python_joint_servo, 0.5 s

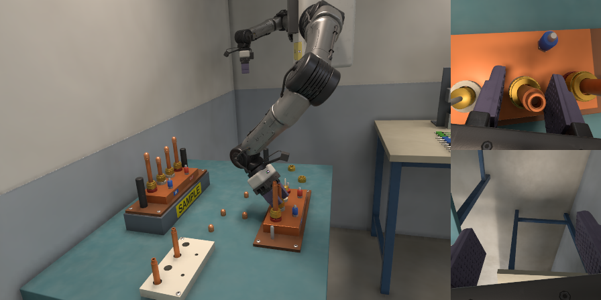R joints 5 102 -13 138 -87 76 -135, 309 -399 413, 0 0 -100, 0 -100 0, 94. L joints 33 66 -86 99 64 -87 13, 220 469 75, -56 31 -77, 48 88 0, 41. Torso joints 588. Base. Camera 291 1345 519, 9 -95 -30, -99 -7 -8
right.servo_j([0.091, 1.788, -0.219, 2.402, -1.516, 1.328, -2.351])
right.gripper.move(0.094)
left.servo_j([0.577, 1.158, -1.500, 1.727, 1.126, -1.519, 0.232])
left.gripper.move(0.041)
torso.move(0.588)
base.move(0.000, 0.000, 0.000)

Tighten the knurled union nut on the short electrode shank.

right.servo_j([0.089, 1.786, -0.218, 2.403, -1.517, 1.328, -2.350])
left.servo_j([0.561, 1.160, -1.471, 1.710, 1.162, -1.516, 0.246])
left.gripper.move(0.021)
